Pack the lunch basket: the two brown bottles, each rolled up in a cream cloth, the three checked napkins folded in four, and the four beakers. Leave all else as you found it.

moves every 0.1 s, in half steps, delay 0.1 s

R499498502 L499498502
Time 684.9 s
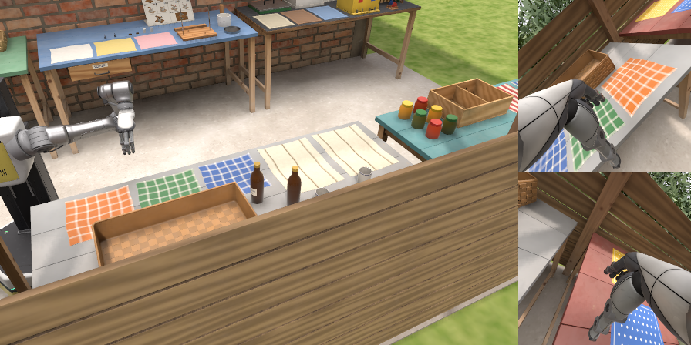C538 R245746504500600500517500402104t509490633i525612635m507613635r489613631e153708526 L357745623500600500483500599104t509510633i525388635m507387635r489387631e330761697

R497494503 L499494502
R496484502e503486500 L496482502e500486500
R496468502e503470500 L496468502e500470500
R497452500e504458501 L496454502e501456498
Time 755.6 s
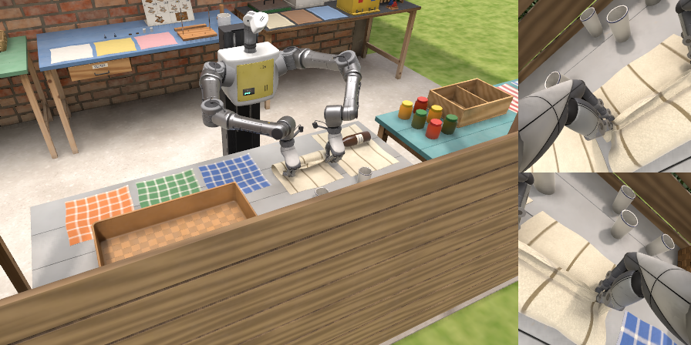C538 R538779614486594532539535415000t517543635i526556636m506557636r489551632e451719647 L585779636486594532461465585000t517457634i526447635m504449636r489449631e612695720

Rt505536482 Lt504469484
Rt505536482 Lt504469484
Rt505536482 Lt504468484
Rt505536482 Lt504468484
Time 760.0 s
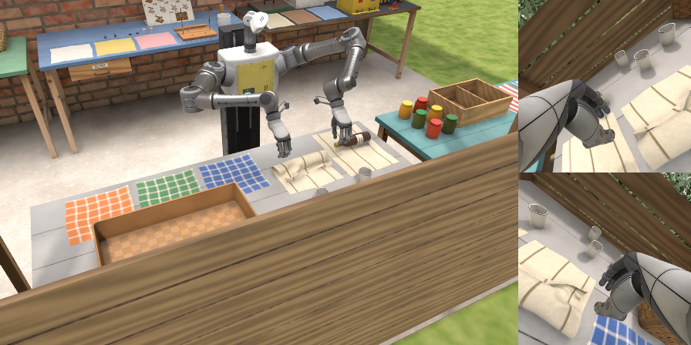C538 R528753617500600500541500409032t515527634i525575635m506575635r489575631e430703648 L594752640500600500459500591034t515469634i525417636m507421636r488424631e619673739

Lt513435475i503435476m499427486r496443493
Lt513440468i502451474m498432474r494432477
Lt508467478i501474481m498458475r494453477
Li501488489m499484486
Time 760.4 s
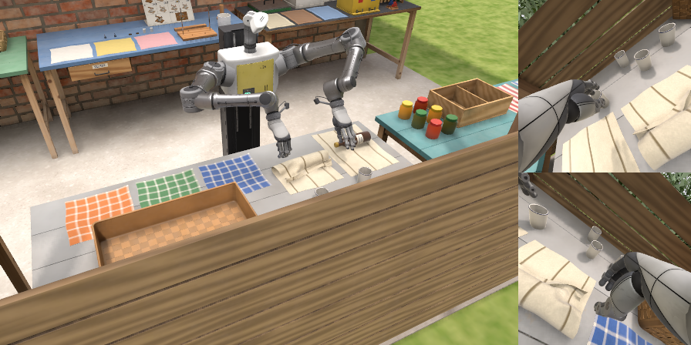C538 R528753617500600500541500409032t515527634i525575635m506575635r489575631e430703648 L594752640500600500459500591039t529401607i529351611m505340617r482353614e619673739

Lt502494494i500494494m500494493r498491491
hold
L493498502497498503500i500498497m500498498r500496496
L480498502494496508500i500497497
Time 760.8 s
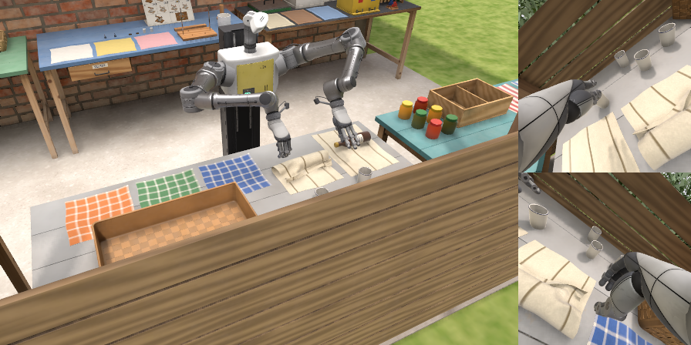C538 R528753617500600500541500409032t515527634i525575635m506575635r489575631e430703648 L594752640499600500458500591039t530396602i529347608m505334610r481344606e619673739

L463498500488492514500
L448500500483488520500
L439502501479486524500i500499499e495498493
L436502504478486526500
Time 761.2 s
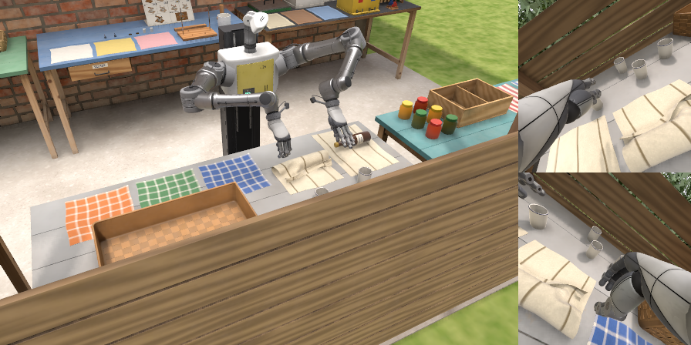C538 R528753617500600500541500409032t515527634i525575635m506575635r489575631e430703648 L584753640487598488451504587040t530395601i529344604m505334610r481344605e618673739

L436502504479486524500i500501501
L435504505479486524500
L434506507481486526500
L435506508480484527500
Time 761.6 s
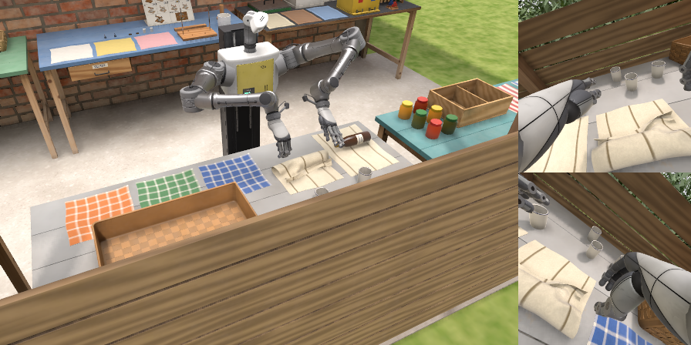C538 R528753617500600500541500409032t515527634i525575635m506575635r489575631e430703648 L570753640472592472442507581040t530395601i529345605m505334610r481344605e618673738

L435508508478484526500
L434510510479486524500
L433514511481486526500
L433514511481486526500
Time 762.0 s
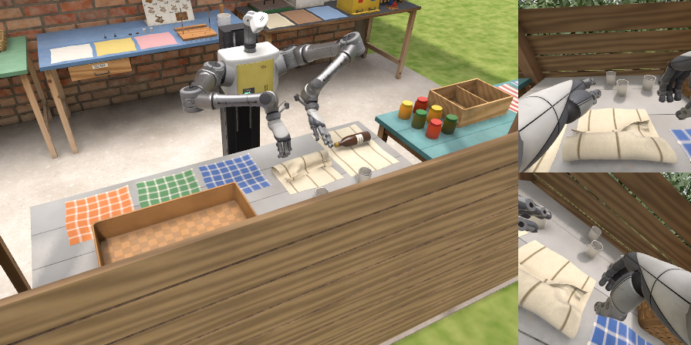C538 R528753617500600500541500409032t515527634i525575635m506575635r489575631e430703648 L556755641460581456432507573040t530395601i529345605m505334610r481344605e617679733

L434526513479486524500e488558456
L435548515479484524500e483576446
L440558515481486523500e483586446
L454550514485490518500
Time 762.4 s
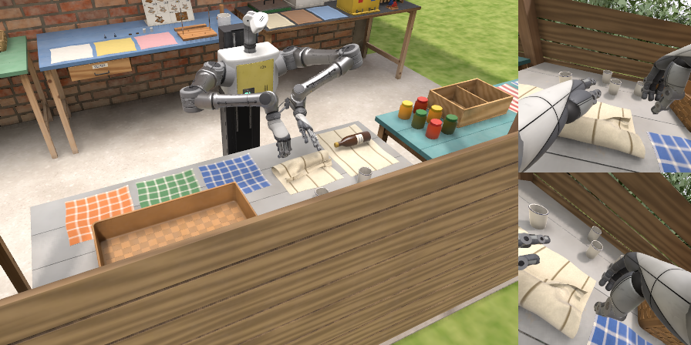C538 R528753617500600500541500409032t515527634i525575635m506575635r489575631e430703648 L543763642453566441424504565040t530395601i529345605m505334610r481344605e614693723

L474532509491494511500
R500498503 L489514507
L497502503499500502500
hold
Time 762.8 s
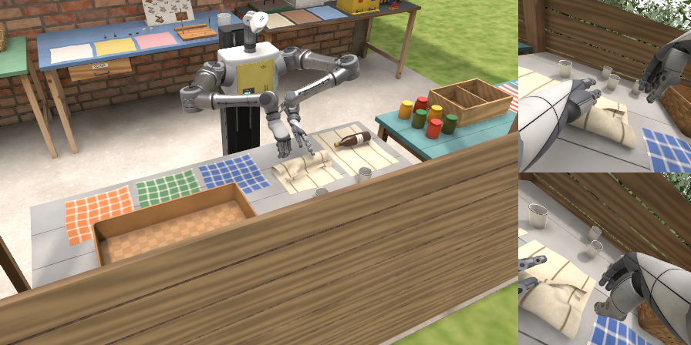C538 R528753616500600500541500409032t515527634i525575635m506575635r489575631e430703648 L539767643452561437422503563040t530395601i529345605m505334610r481344605e613699720

hold
L499500502
L499502502
L499506504
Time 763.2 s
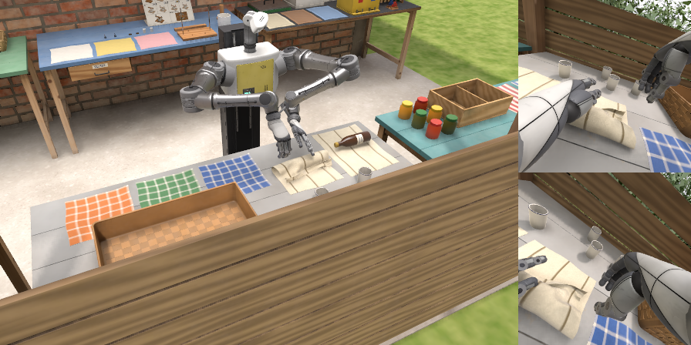C538 R528753616500600500541500409032t515527634i525575635m506575635r489575631e430703648 L539767643451561437423503563040t530395601i529345605m505334610r481344605e613700720

L500506506
L499506504
L499506504
L499506504
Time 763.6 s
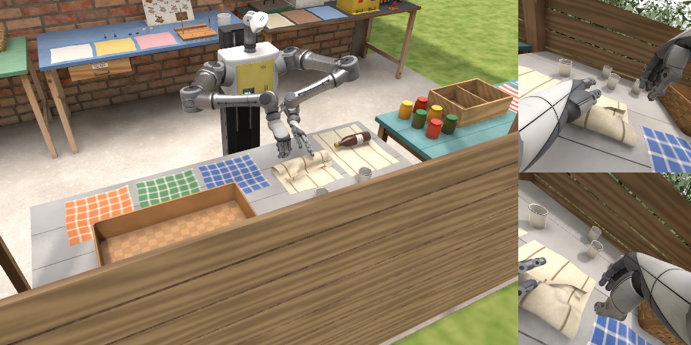C538 R528753616500600500541500409032t515527634i525575635m506575635r489575631e430703648 L539769644452561437423503563040t530395601i529345605m505334610r481344605e613701720

L499504504
L499504504
L499504504
L499506504
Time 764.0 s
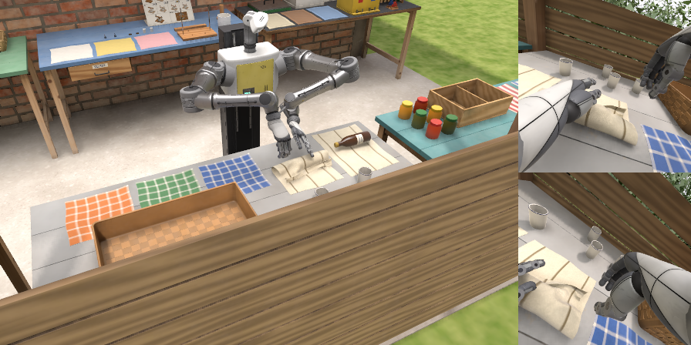C538 R528753616500600500541500409032t515527634i525575635m506575635r489575631e430703648 L539770644452561437423503563040t530395601i529345605m505334610r481344605e613702719

L499506504
L499506504
L499504504
L498504506
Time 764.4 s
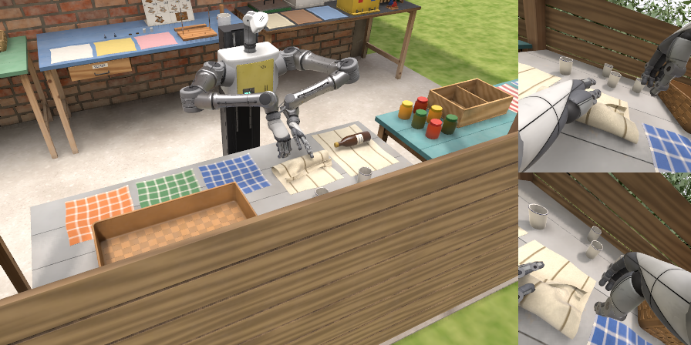C538 R528753616500600500541500409032t515527634i525575635m506575635r489575631e430703648 L538772644452561437423503563040t530395601i529345605m505334610r481344605e613703719

L498506506
hold
hold
hold
